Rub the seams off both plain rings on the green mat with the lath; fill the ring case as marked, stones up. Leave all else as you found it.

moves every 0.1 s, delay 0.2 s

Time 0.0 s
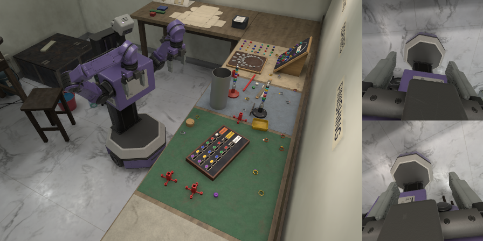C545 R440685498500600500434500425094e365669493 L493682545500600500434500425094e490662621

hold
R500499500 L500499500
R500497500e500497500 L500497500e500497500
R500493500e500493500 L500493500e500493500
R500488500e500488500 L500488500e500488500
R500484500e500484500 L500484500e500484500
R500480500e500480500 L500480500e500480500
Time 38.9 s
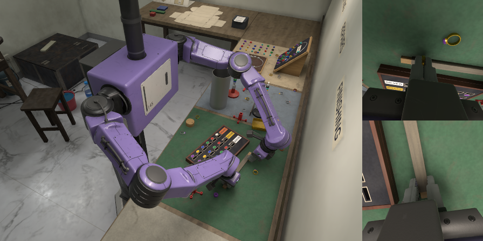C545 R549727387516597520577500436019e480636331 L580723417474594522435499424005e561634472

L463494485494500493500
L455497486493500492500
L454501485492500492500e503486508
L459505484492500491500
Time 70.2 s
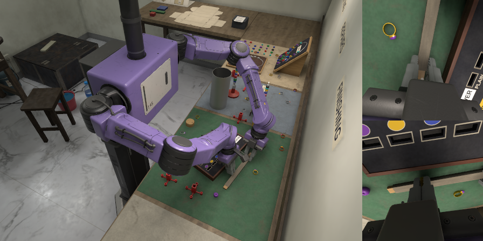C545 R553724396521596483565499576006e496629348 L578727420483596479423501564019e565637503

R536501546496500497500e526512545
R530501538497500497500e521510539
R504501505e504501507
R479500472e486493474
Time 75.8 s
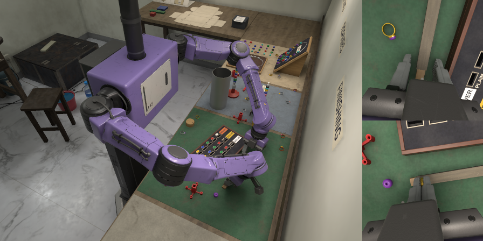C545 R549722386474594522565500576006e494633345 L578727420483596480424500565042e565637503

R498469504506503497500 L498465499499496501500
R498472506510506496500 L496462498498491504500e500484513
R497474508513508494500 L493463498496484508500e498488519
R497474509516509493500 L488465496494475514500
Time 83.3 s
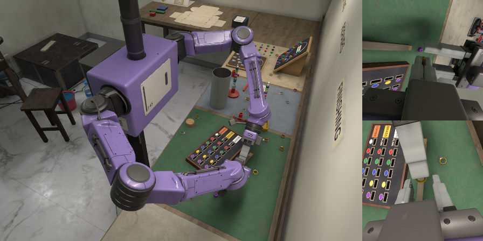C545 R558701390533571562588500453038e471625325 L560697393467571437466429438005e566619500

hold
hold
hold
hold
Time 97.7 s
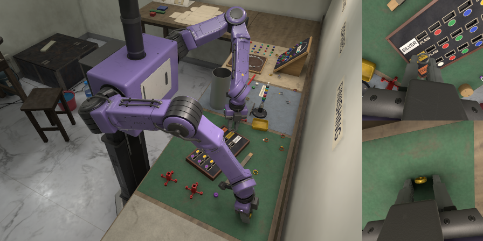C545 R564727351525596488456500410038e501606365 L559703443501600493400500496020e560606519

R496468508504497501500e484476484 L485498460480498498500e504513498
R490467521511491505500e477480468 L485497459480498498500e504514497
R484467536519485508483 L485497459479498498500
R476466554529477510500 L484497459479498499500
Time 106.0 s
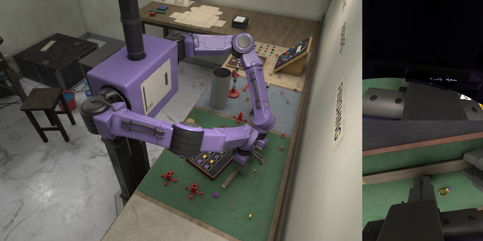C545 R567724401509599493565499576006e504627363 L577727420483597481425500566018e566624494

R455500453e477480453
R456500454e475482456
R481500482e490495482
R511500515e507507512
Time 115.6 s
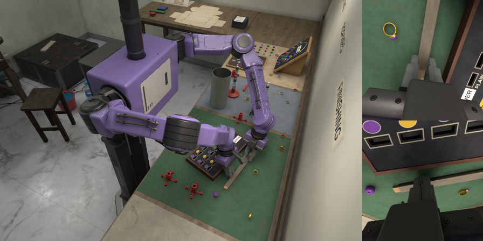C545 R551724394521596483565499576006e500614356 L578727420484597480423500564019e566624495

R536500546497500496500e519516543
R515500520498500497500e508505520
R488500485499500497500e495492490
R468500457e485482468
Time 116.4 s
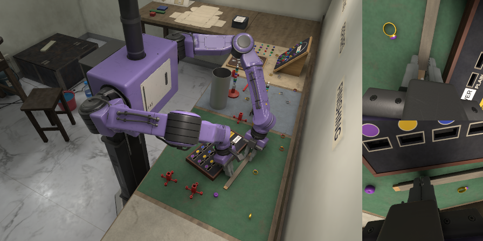C545 R551723394527594478565499576006e500612359 L578727420484597480423500564019e566624495

R546499544
R535501532
R519501517
hold
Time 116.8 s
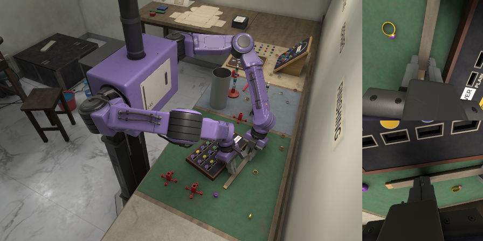C545 R558722400526594477565501576006e503615365 L578727420483597481424500565018e566624495

R502501501
hold
hold
R492502490
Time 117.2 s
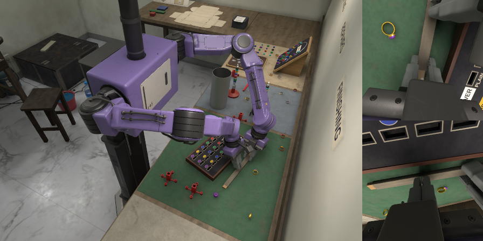C545 R563722405526594478565500576006e505617369 L578727420483597481424500565018e566624495

R478502473
R464502456500500501500
R456501447501500503500
R469501463502500504500
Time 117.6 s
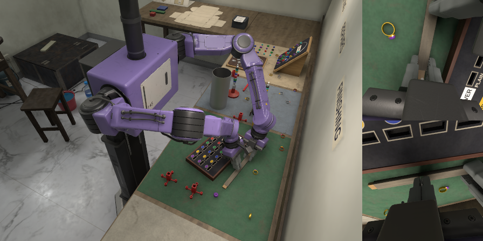C545 R561722403527594478565499576006e504616367 L578727420483597481424500565018e566624495

R497501496504501506500
R524501527506501508500
R540502546507500509500
R530502535508500509500
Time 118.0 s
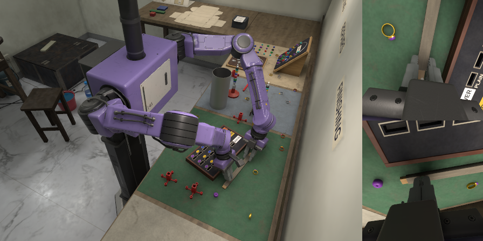C545 R551722390524595480565500576006e499610357 L577727420483597481424500565018e566624495

R503502503508500508500
R477502471508500508500
R461502451508500508500
R471501463507500509500
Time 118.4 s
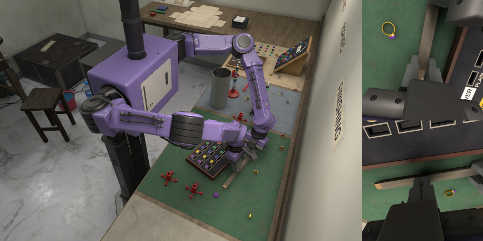C545 R560723401514598488565501576006e503617363 L578727420483597480424500565018e566624495

R498501495507500510500
R524501528507500510500
R541501547507500509500
R530502535508500508500
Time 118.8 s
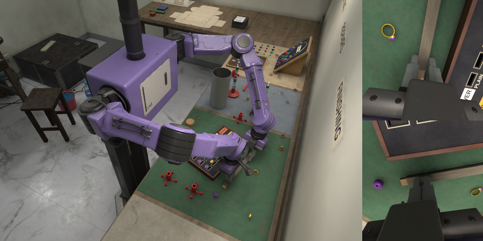C545 R551723389504600497565500576006e497616351 L577727420483597481424500565018e566624495

R503502503508500507500
R476501471508500507500
R461501451508500508500
R470501463507500509500
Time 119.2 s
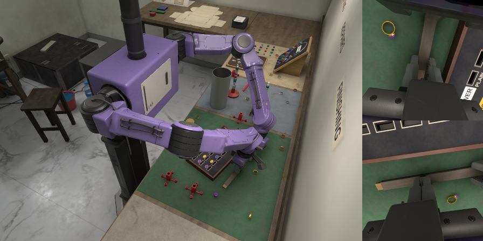C545 R561723400493600505565501576006e502625360 L578727420483597480424500565018e566624495

R498501495507500509500
R525502527507500510500
R541501547507500509500
R530501536507500507500
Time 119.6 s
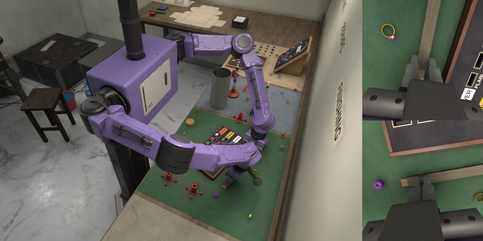C545 R552723389485598514565499576006e497625350 L577727420483597481424500565018e566624495

R502501504505500504500
R476501471503500502500
R460501451
R462501455501500501500
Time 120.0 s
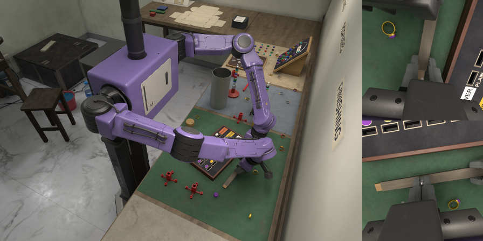C545 R561723400475595521565500576006e503634364 L578727420483597480424500565018e566624495

R474501472
hold
hold
hold
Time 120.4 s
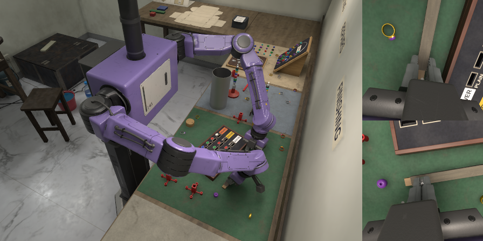C545 R550723386475594523565499576006e496629349 L577727420483597481424500565018e566624495

R500500499
L501500501500500500524
R501497499
R501492500 L500499500
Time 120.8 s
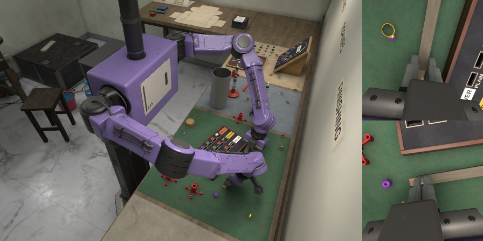C545 R549723386474594523565499576006e496628348 L578727420483597480424500565018e566624495

R501482500 L499495500
R500473501501501500500 L499488499
R499466503503505499500e491483487 L499477500
R498463505506509498500 L498466499499500500500
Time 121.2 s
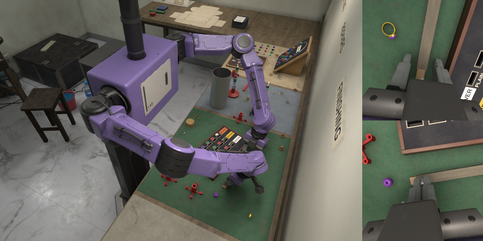C545 R549721385474594522565500576006e496627347 L578727420483597480424500565042e566624495

R496462508512517496500 L494457498494499503500
R495460511518524496500 L488451496488497507500
R494457513523530496500 L478444493479495513500
R494454515527532497500 L470437490471494519500
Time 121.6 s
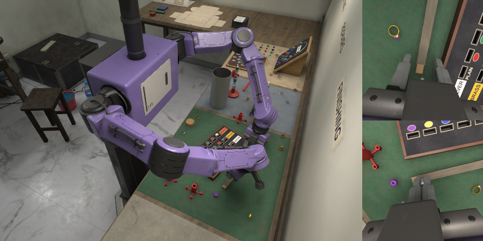C545 R549710387479593530572494569006e491620342 L577717420483596479424501565042e566618498

R494452516530533498500 L465431490464494523500
R494450515532532500500 L463426490461493525500
R494449514533531502500 L462423490459493527500
R494449513535529503500 L463421491459494528500
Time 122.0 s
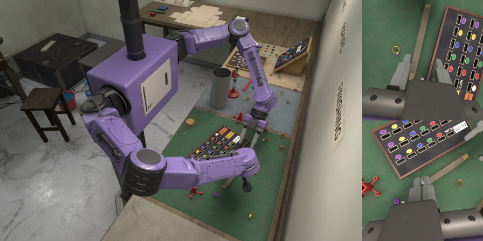C545 R547695392499581559590475536006e476618329 L568698417468582452420504559042e563618516

R493449512536527504500 L465422493460495527500
R493449511538525505500 L468425495462495526500
R493448510539522506500 L474438496468496522500
R493449509539520506500 L480453496476497517500
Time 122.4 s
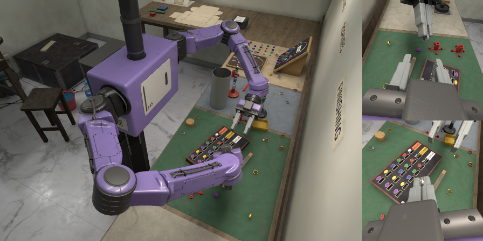C545 R545678396522554581596472493006e460622320 L556672414454540421414504552042e556627534

R494454507536516506500 L486471492485498511500
R495461505532513505500 L489485488492499506500
R496473503523508503500 L492495487496500503500
R498484501515505502500 L494498490
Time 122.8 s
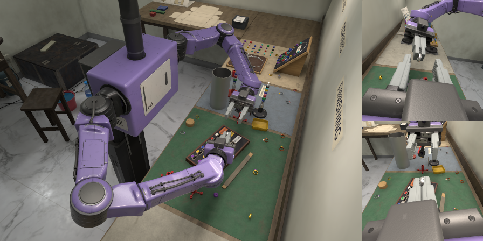C545 R542661400540518590591488461006e447630316 L548655413453505412412500548042e552632539

L497500494
R500497501
hold
hold
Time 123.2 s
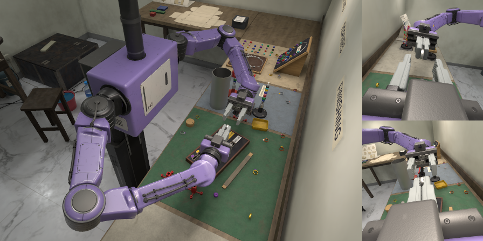C545 R541654400547501588588500453006e442635316 L546653409452501412412500548042e554633537

hold
hold
L498500497500500500478e500505499
L497500494
L494499489
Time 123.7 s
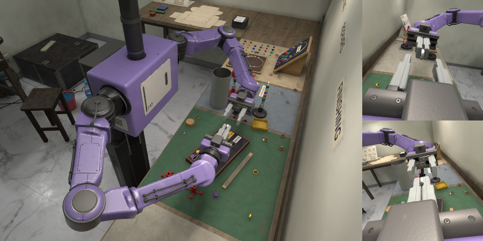C545 R541654401547500588588500453006e442635316 L546654409452500412412500548042e554633537

L493499485
L492499483
L492500484
L494500489
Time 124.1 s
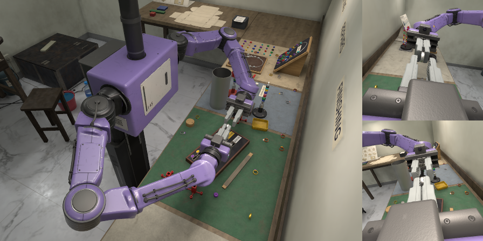C545 R541654401547500588588500453006e442635316 L544653405452500412412500548020e555635535

L496500494
hold
hold
hold
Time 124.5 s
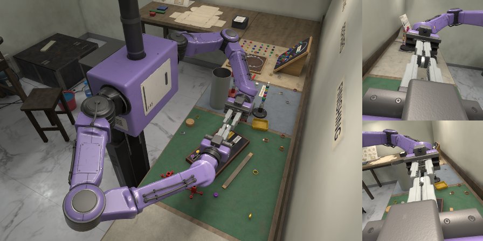C545 R541654401547500588588500453006e442635316 L542653401452500412412500548020e557636531

L500500500500500500479
hold
hold
L500500500
hold
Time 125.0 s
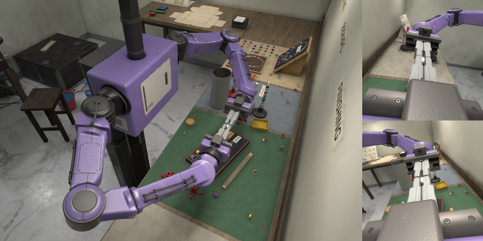C545 R541654401547500588588500453006e442635316 L542653401452500412412500548005e557636531

hold
R500500500500500500515
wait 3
R498500497 L501500503
R495500492 L504500508
R493501487 L507501512500500498500
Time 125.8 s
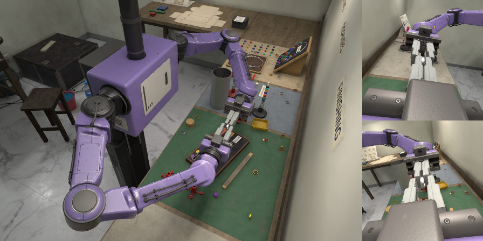C545 R542654401547500588588500453021e442635316 L542653401452500412412500548005e557636531

R492503485498500501500 L509503515501500496500
R495510487495500504500 L510510511502500488500
R500519491490501507500 L511519505505500478500
R505529494485501511500 L512529498507501467500
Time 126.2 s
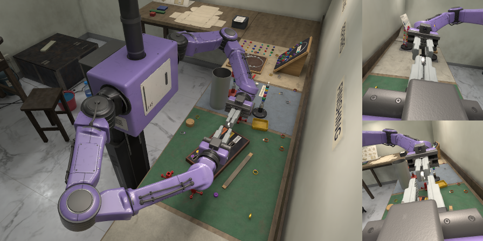C545 R540654397547501588588500453021e439634316 L544654405453501412412501547005e555635534

R508537496480502514500 L514537494509504458500
R509542496478502515500 L516542493511507453500
R510544495476503516500e525472503 L518544493513510450500
R509545494476504516525e530465506 L518544494514514451500
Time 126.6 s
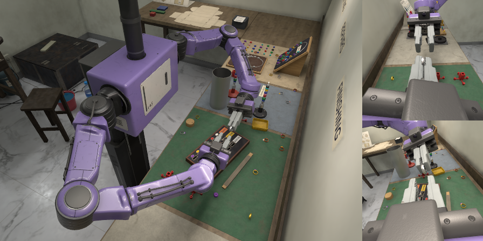C545 R540662395547518586588503452021e440629316 L547662405455522413417526550005e556631533

R509544494476504516500e536461510 L519544494515518451500
R509544493475504516500 L519543495517521453500
R509544493475504516500 L519543496518524455500
R508544492475504516500 L520543497520527458500
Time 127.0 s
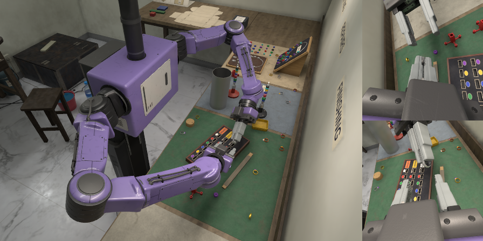C545 R543677394543548576585506448046e450619317 L553677403465556425450556566005e561621523

R508543492475505516500 L520542498521529460500
R507542491475505516500 L520541498523532463500
R508541491474505515500 L520540498525534466500e499490436
R507539491475505514500 L519537498526534471500e496498436
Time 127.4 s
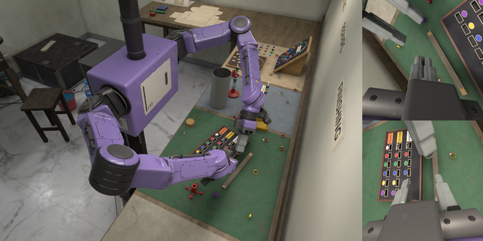C545 R546692392534574557582506443046e467604326 L559691401481584449501553585005e564610506

R507536492477505513500 L516534498525532476500
R505531493481504510500 L513529498522527482500
R503526495486503507500 L508525499516520488500
R501524498492502504500 L504523499510512493500
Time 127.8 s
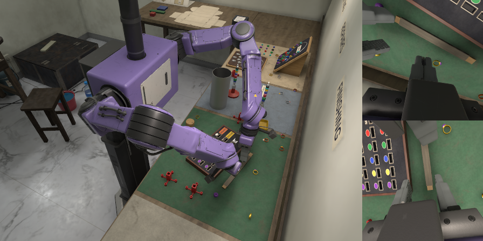C545 R549705389523592532577503437046e485593346 L566704401499598479548519585005e563608485

R500524500496501502500 L502523500505506496500
R500522500498500501500 L500522500
R500517500 L500517500
R500510500 L499511500
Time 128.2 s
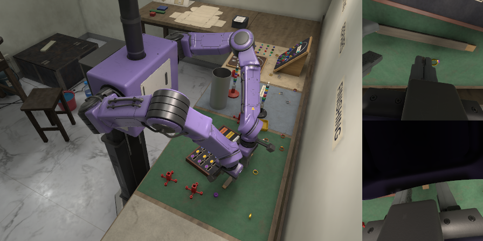C545 R550714387517596520576500434046e493594357 L568712400508599493565500576005e561611474

hold
hold
R500500500
L500500500
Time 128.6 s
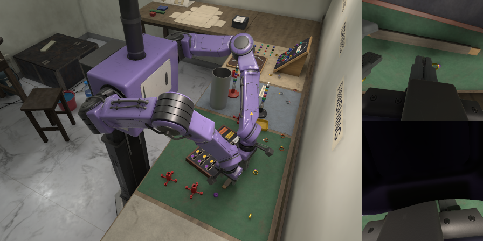C545 R550719387516597520576500435046e495597358 L568717400509599493565500576005e561614472

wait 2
R500500500 L500501500
R500502500 L500502500500501501500
R500507501 L500507500
R500512501 L499512500
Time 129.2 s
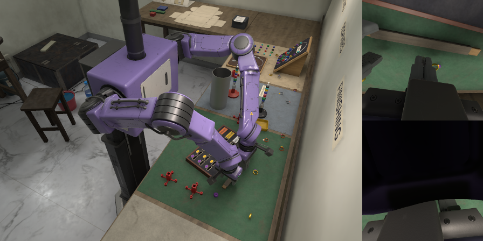C545 R550719387517597519576500435046e495597358 L568717400509599493565500576005e561614472

R500517501 L499516500
R500520500 L500517500
R500518500 L500515500
R500513500 L500512500
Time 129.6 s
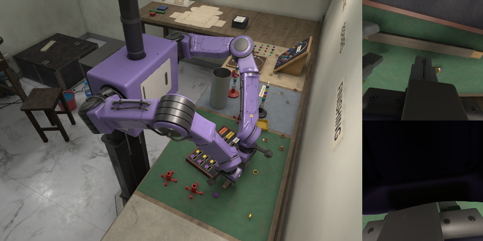C545 R550722388517597520576500435046e497600359 L568720400508599493566500575005e561616472

R500507500
hold
hold
hold
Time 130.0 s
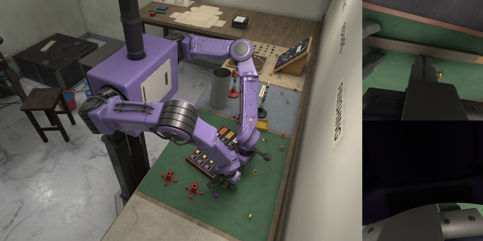C545 R550727388516597520576500435046e498604359 L568725400508599493566500575005e561619470

R500500500500500500460
R500500500500500500460
R500500500500500500460
R500500500500500500481
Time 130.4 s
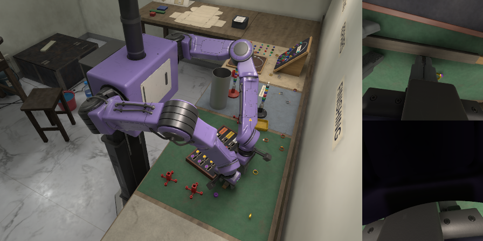C545 R550727387517597520576500435031e498604359 L568725400508599493566500575005e561619470

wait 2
L499500501
L497500503e501501502
L497500503e502502505
Le501500503
hold
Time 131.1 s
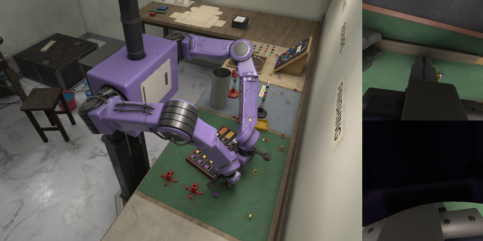C545 R550727387517597520576500435019e498604359 L568725400508599493566500576005e561619471

L499500501
hold
hold
L512500519
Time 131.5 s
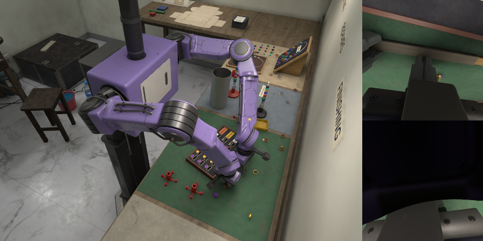C545 R550727388516597520576500435019e498604359 L567725401508599493566500575005e561619471

L526500537
L537500552e512498546
L536501551
L514501522
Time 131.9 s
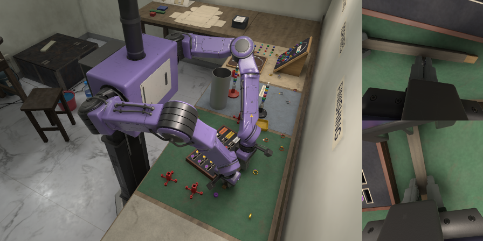C545 R549727388516597520577501436019e498604359 L572725407508599493566500575005e563618475

L488501487
L467501460502500501500
L462500453e490506458
L482500479502500502500
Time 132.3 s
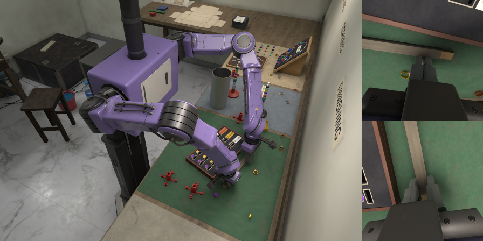C545 R550727388516597520577501436019e498604358 L576725413508599493565500576005e565617483

L509500513502500503500
L530500541502500504500
L535500548503500504500
L514500521503500504500e504505515
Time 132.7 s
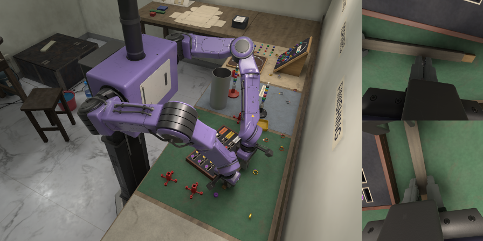C545 R549727387516597520577501436019e498604359 L572725408506600495566500576005e563619476

L488500486504500504500e497506485
L467500459504500504500e491508460
L462500452504500504500e488508456
L482499479504500504500e494506478
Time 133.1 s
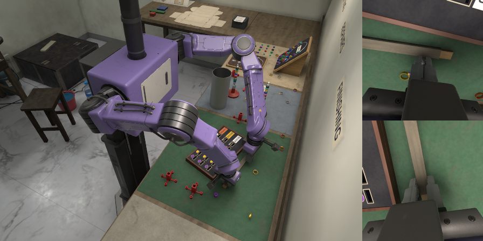C545 R550727388516597520577500436019e498604358 L576725413502600498565500576005e564619482

L509499513503500504500e503505508
L530500541503500505500
L535501548503500504500
L514501521503500504500
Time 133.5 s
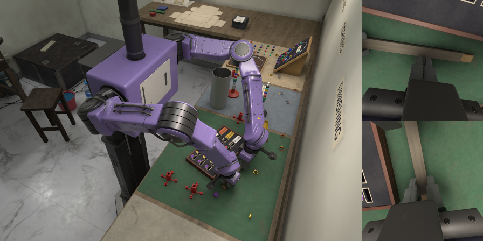C545 R549727387516597520576500436019e498604359 L572724408498600502565500576005e562621474

L488501486504500504500
L467501458504500504500
L461500452504500504500e486510455
L482500479503500504500e494510480
